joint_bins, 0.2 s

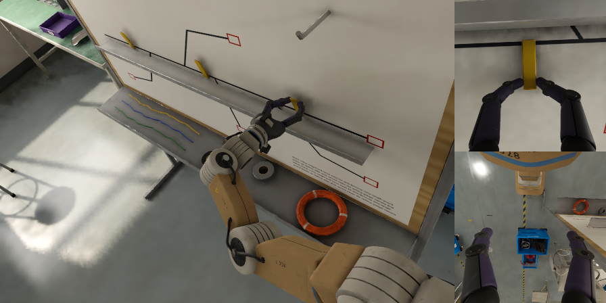R joints 158 -17 -131 40 15 113 155, 285 19 798, 0 0 -100, 0 100 0, 126, tips 0 -74 146, 0 74 147. L joints -8 51 57 64 -62 11 -61, 406 706 449, 98 -1 -19, 1 100 0, 19, tips 0 17 146, 0 -18 147. Torso joints 766. Camera -129 253 1177, 34 54 -77, 62 -74 -25

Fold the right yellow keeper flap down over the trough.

128 128 128 128 128 128 128 255 128 128 128 128 128 128 117 124 137 130 125 134 124 9 128 128 128 128 128 128 128
